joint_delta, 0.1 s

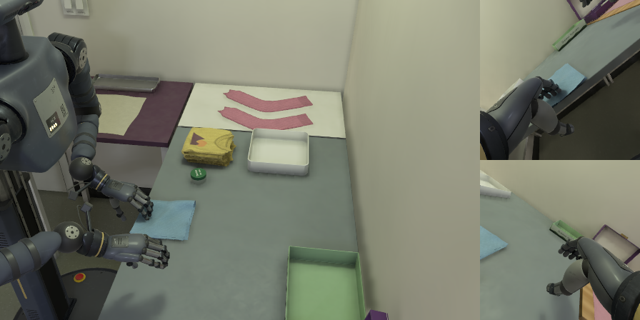R joints -11 65 -33 135 -12 -40 75, 400 -207 107, 33 21 -92, 91 17 37, 72, tips 15 3 124, 21 90 125, 4 90 125, -13 91 122, -27 91 109. L joints -11 32 -70 122 -56 -68 77, 272 46 1, 35 -5 -94, -93 14 -35, 77, tips 15 -1 124, 21 -93 126, 4 -93 125, -13 -93 121, -28 -94 108. Torso joints 762. Base. Camera 718 -981 1042, -9 79 -60, 99 12 1

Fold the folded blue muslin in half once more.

R500500500500500500500499t500501500i500500500m500500500r500500500l500502500 L490501495498486500508499t500500500i500500500m500501500r500501500l500500500 B500500500
